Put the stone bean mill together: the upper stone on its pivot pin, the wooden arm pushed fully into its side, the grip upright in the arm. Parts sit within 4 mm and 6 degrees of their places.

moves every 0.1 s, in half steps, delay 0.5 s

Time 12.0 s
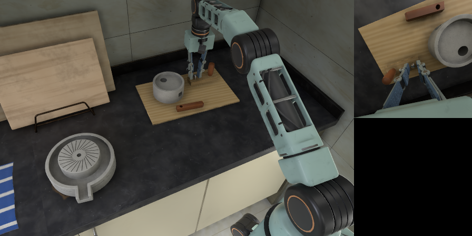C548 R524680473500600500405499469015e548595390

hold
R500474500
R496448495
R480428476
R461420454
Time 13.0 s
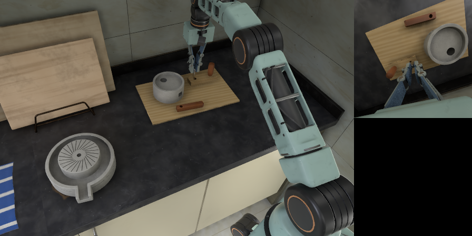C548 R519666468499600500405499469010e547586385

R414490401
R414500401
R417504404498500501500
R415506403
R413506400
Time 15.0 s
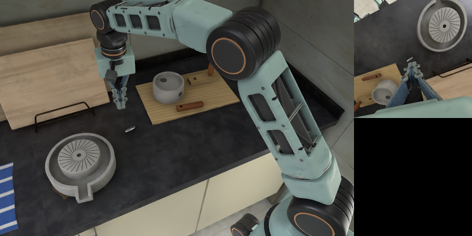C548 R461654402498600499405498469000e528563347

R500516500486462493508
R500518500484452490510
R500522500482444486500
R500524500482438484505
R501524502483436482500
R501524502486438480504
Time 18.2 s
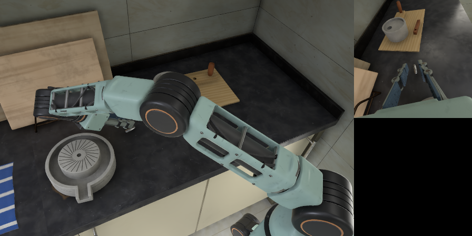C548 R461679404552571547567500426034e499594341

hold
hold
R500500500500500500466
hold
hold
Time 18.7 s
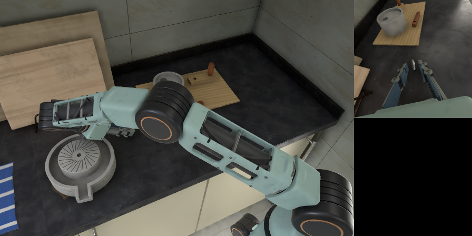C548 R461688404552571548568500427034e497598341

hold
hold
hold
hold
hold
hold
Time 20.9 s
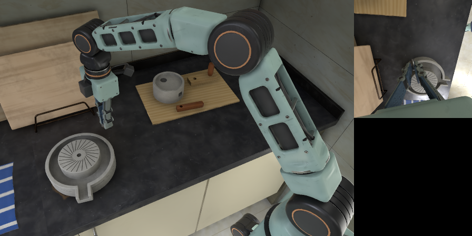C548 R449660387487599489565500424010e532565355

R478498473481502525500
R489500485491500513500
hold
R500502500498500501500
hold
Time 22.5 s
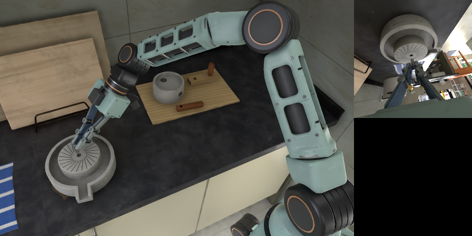C548 R437664371445571457562501422010e547571372

R500522500501500497500
R500516500
hold
hold
hold
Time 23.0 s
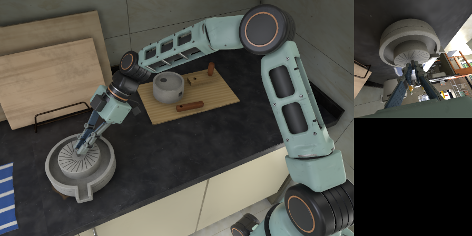C548 R437669371444570457562501421010e546574375

R500504500
R500500500501500497512
hold
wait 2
R500498500502500499500
R497498499508500489500
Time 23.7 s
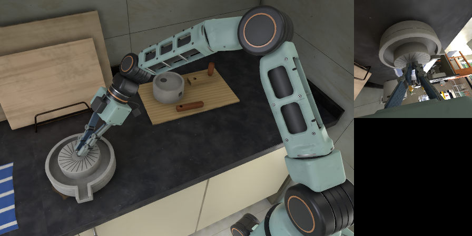C548 R437670371444571457562501422010e546574375

R496498495517500479504
R494494492523500469500
R493492494527500463505
R490490494530500461500
R491492495532500460500
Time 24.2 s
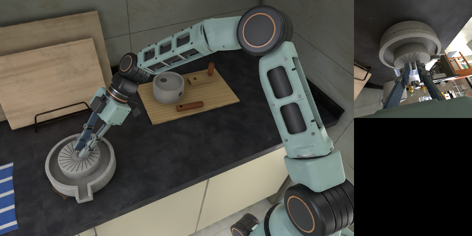C548 R437670371446573458562501421022e544572372

R493490494532500460500
R493492494530500461503
R494494496525500468500
R494496496520500477500
R499498498512500488500
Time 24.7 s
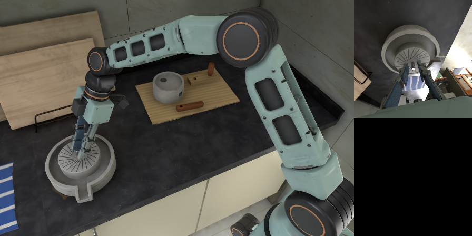C548 R435669369468591474562500422028e531567357

hold
hold
hold
hold
hold
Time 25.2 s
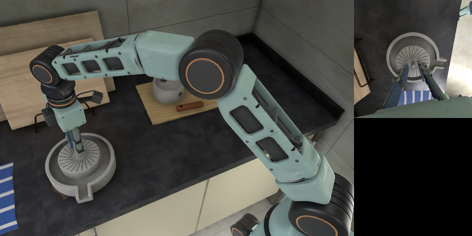C548 R433666368499600500562500422032e515572343

hold
R497508499499500498494
R497516499499500498468
R497514499
hold
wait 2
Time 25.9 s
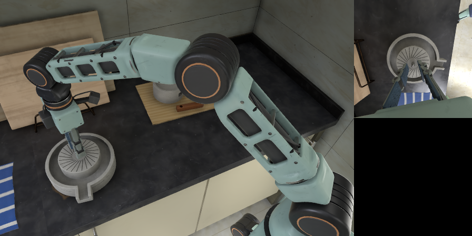C548 R433666368500600500562500422032e515572343

hold
hold
R500508500
R500516500
R500526500
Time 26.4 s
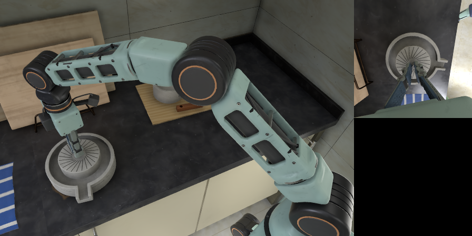C548 R433668368500600500562500422010e513574343

R500532500
hold
R500520500
hold
hold
hold
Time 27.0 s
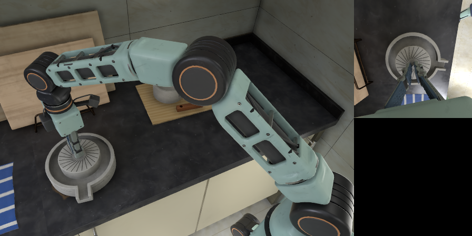C548 R433670368500600500562500422010e513574343

R500510500
R500502500500500500512
R500500500
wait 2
R500496500500500500509
R501476502
R506458508500504500517
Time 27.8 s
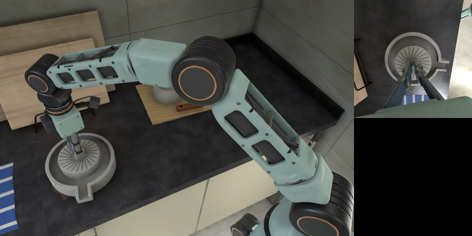C548 R433670368500600500562500422012e513574343

R528460536500520500500
R549472567500538500520
R567482590499550498500
R572490596500554500520
R575496602500558500500
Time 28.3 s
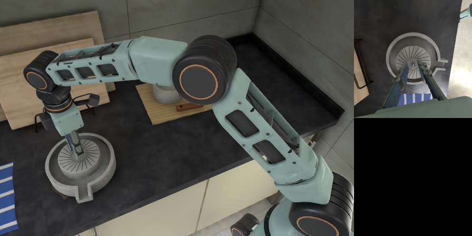C548 R433665369500600500561500421038e515572343

R574496600500556500520
R575496602499558498500
R574496600500556500520
R574498600500556500500
R575502602502556499521
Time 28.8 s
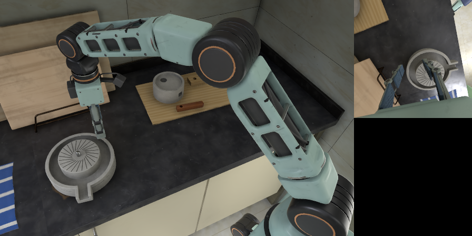C548 R450661392500600500521500402071e524567349

R574508600501556497500
R574512600500558500521
R574520600500558500500
R572528596502556499518
R563536587502552499500
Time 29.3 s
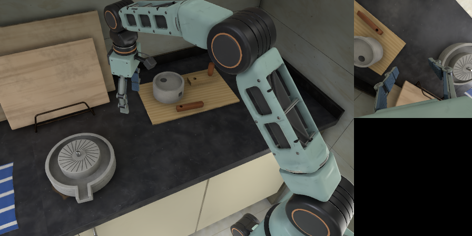C548 R471660420500600500467500406102e530568358

R554536576502546499509
R543530559502534499500
R527520538502522499500
R513510518503512501500
R503504505
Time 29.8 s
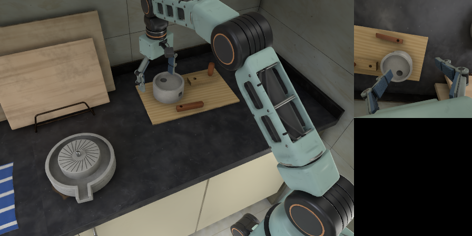C548 R490666446500600500423500436133e534578372

R500498500500500500500
hold
hold
hold
R501522497
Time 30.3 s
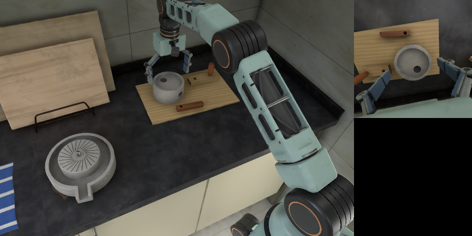C548 R497671455500600500412500452138e535585377

R500542496500500500497
R500550496
R499542498
R500526500
hold
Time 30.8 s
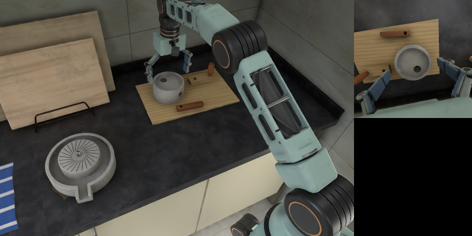C548 R497672455500600500412500452138e535585378

hold
R500500500500500500472
R500500500
hold
hold
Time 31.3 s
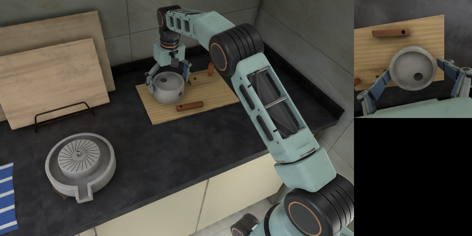C548 R497682454500600500412500452135e534587379

hold
hold
hold
hold
R495478494500498500500
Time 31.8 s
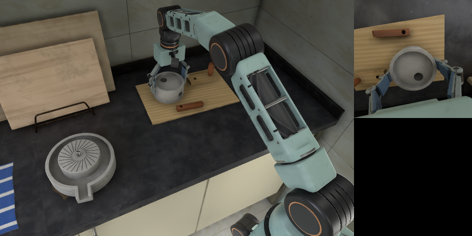C548 R497682455500600500412500452119e534587379

R488456484500494500500e494476478
R467438458503484501500
R452428436503478501500
R440438420500474500500
R440444420500472500500
R442450419500472500500
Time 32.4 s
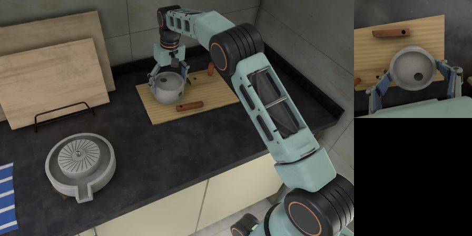C548 R497681454501600499412500452118e534587378

R441450417501472502500
R440452420498474501500
R440452420498474501500
R438454416498472501500
R441456417500472500500
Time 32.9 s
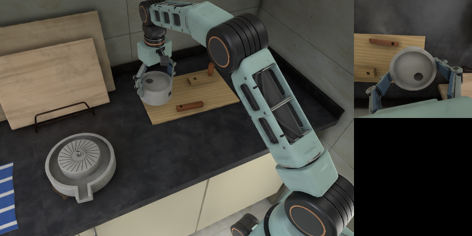C548 R483667435501600500426501432118e530573363

R441462417500472500500
R438466416501472502500
R438478414501472502500
R437488413498472501500
R436498411498472501500
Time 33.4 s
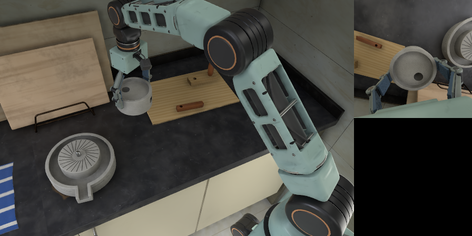C548 R466657413500600500446500416118e527567352

R440502415500474500500
R440506415500474500500
R444506423499476503500
R456504439499480503500
R472498460500486500500
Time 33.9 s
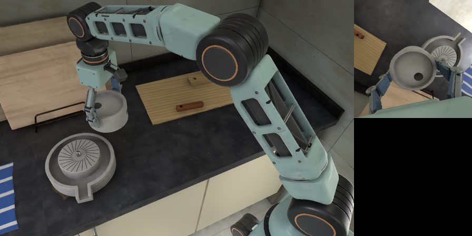C548 R448653389500600500471500404118e522566343

R486494480
R497492493
R503488501499500503500
hold
hold
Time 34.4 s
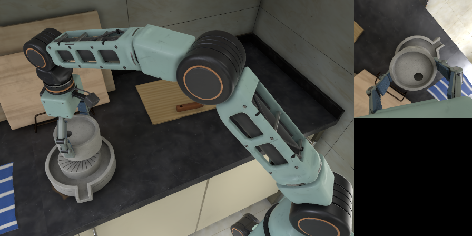C548 R434657370500600501492501400118e514570338

hold
hold
hold
R504488500
hold
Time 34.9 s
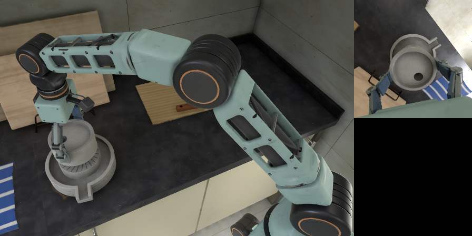C548 R433658368500600500494500400118e514571338

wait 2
R502502499
R502514499
R502518499
R502512499
R502514499
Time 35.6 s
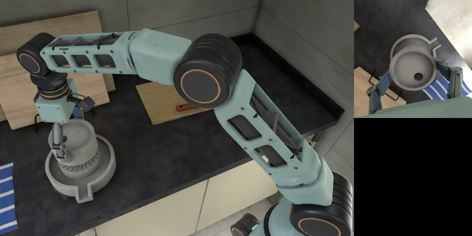C548 R433658368500600500494500400118e515570338

R502516499
R502508499
hold
hold
R503492501
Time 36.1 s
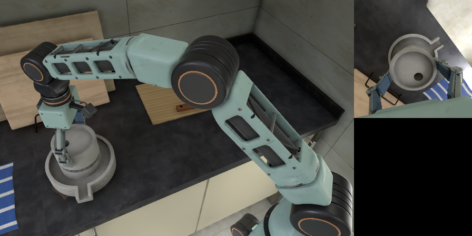C548 R433664368500600500494500400118e513572339

R503498501500500500511
hold
R502498499
hold
R502498499499500498505
R500476500
R504452503500504500496
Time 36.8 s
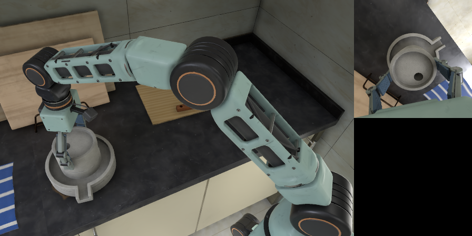C548 R433666368499600500494500400123e513572338

R521434517500524500500
R543430535500546500486
R561450549500562500500
R573472556500570500485
R577488561499572498500
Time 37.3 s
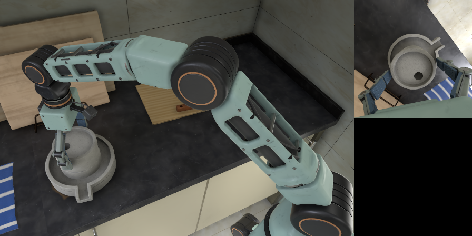C548 R433664368500600500494500400134e513572338

R579496564499572498485
R579504564499572498500
R579508564500574500485
R578516563502572499500e518488500
R578522563501572497486
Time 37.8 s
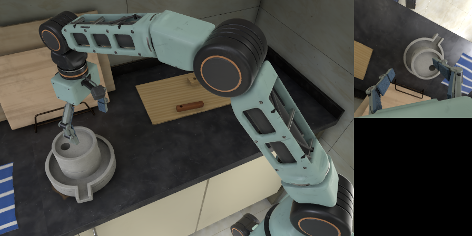C548 R448649380499600500445500416110e525561338

R573530561499574498500
R576536562500574500486
R575540560502572499500
R575540560502574499486
R573542561499574498500
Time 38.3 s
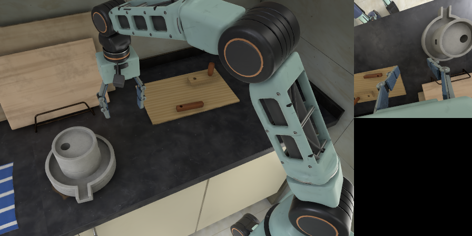C548 R470651397500600500405500470088e532557339

R573542561499572498486
R575540560500572500500
R574540558502572499487
R570538555502570499500
R559534550502562499493
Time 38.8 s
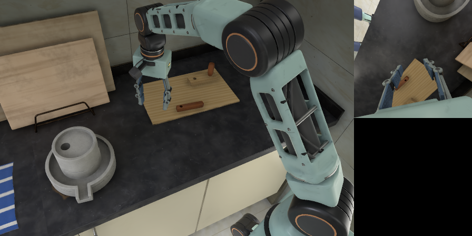C548 R490662414500600500408500539060e533559345

R545524539502546499500
R533518527500532500500
R517508512500516500500
R506502504
hold
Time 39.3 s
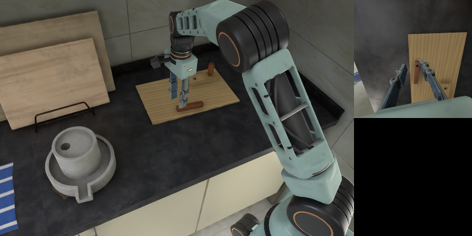C548 R509673429500600500452500588040e532565355

hold
hold
hold
hold
hold
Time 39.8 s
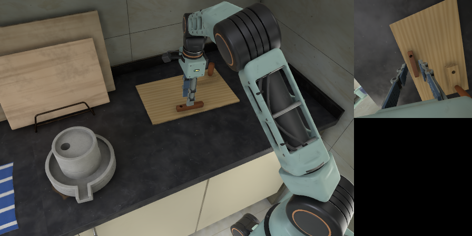C548 R515676434500600500471500596038e532567357

hold
R497502499
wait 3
R497520499500500500497
R495542498500500500493
R497548499
R500540500
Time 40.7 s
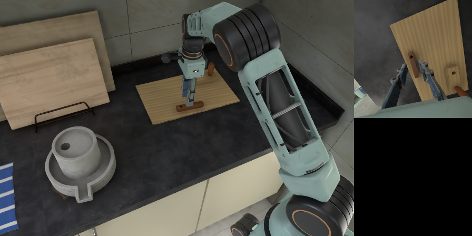C548 R515676434500600500471500596038e531567357

R500524500
hold
hold
R500500500500500500477
R500500500
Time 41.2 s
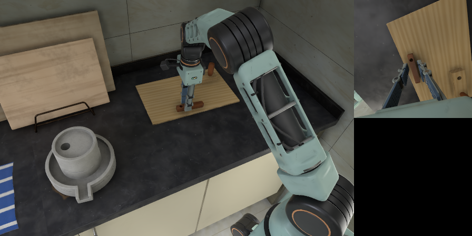C548 R514685434500600500471500596031e529571360

hold
hold
hold
hold
hold
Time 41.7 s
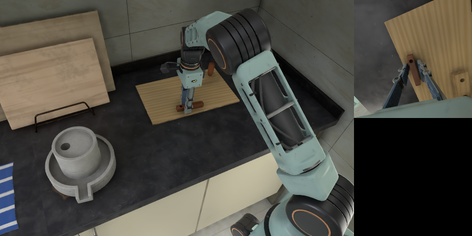C548 R514686434500600500471500596021e529571360

hold
R496478495500494500500
R492460488500484500500
R482462475500466500500
R474480464500448500500
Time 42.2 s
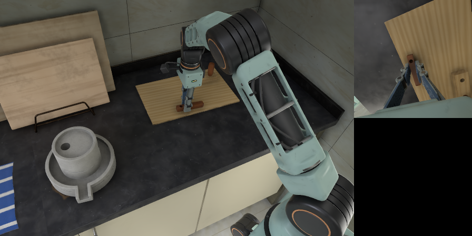C548 R514686434500600500471500596016e529571360

R469486457500436500500
R464486453500430500500
R464488453500430500500
R464488451498430501500
R464486453498430501500
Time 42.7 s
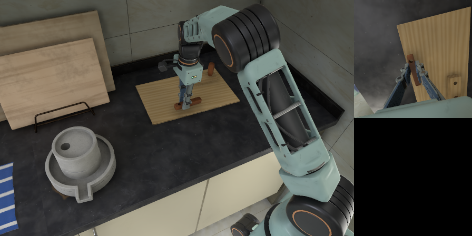C548 R511679429500600500449500586016e531566355

R464488453500430500500
R464488453500430500500
R464486453500430500500
R464486453498430501500
R463488454498430501500
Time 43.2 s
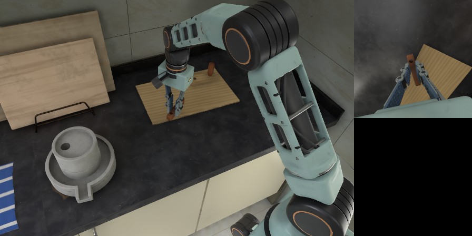C548 R501676416500600500406500535016e535560349

R464488453500428500500
R464486453500430500500
R464486453500430500500
R464488453498430501500
R464488453498430501500
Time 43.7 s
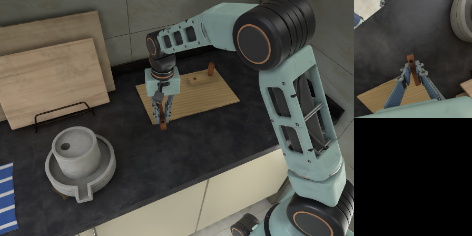C548 R491672403500600500405500470016e538556344

R464486453500430500500
R464486451500430500500
R464488453500430500500
R467490458498436501500
R470490461498442501500
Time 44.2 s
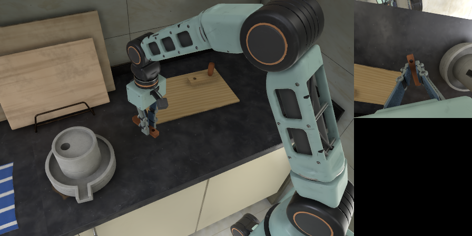C548 R482669391500600500439500421016e539554341

R478492468498456501500
R484494481500470500500
R492496493500484500500
hold
hold
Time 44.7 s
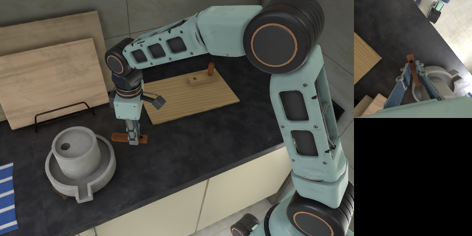C548 R472665377500600500504500400016e539553339

hold
hold
hold
hold
R494500507500492500500
R490500516500486500500
